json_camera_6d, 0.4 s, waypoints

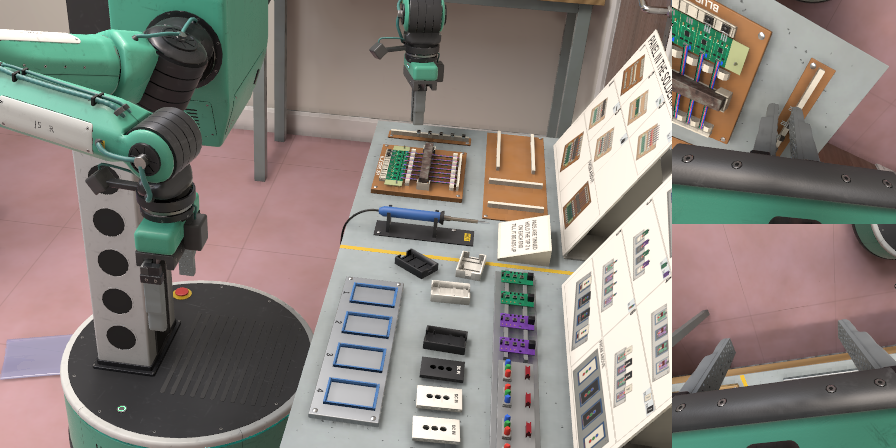R -206 87 1178, -3 85 52, 16 -51 85, 110. L 164 -216 1881, -2 90 44, -11 -44 89, 13. Base. Camera 1621, 3 -85 -52
{"right": {"position": [-0.206, 0.087, 1.178], "rotation": [-0.987, -0.112, 0.119, 0.160, -0.510, 0.845], "gripper": 0.110}, "left": {"position": [0.164, -0.216, 1.881], "rotation": [-0.993, 0.029, -0.111, -0.112, -0.435, 0.893], "gripper": 0.013}, "base": [0.000, 0.000, 0.000]}

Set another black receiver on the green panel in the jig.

{"right": {"position": [-0.206, 0.087, 1.178], "rotation": [-0.987, -0.112, 0.119, 0.160, -0.509, 0.846], "gripper": 0.110}, "left": {"position": [0.175, -0.213, 1.904], "rotation": [-0.987, -0.106, 0.118, 0.151, -0.413, 0.898], "gripper": 0.013}, "base": [0.000, 0.000, 0.000]}
